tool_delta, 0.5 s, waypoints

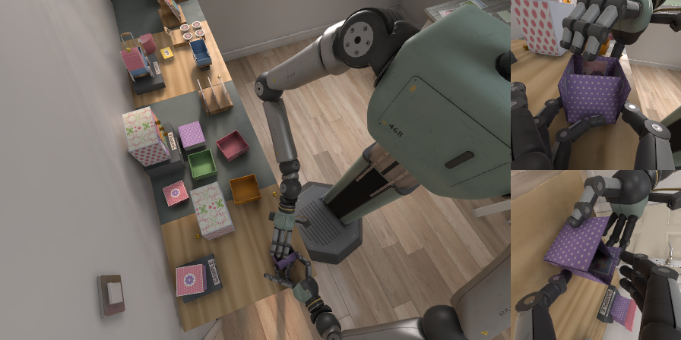R 82 933 80, -16 56 -82, -11 -83 -55, 73, tips 0 -46 145, 23 44 147, 0 44 147, -23 44 146. L 120 966 28, -45 35 82, 88 -1 48, 75, tips 0 43 147, 23 -99 132, 0 -50 149, -23 9 134. Base. Camera 1003, -1 92 39, 100 1 0

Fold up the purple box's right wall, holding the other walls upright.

R500500500499499501501t500501500i500500500m500500500r500500500 L500501501500501501535t500523497i500501500m500487499r500493503 B500500500
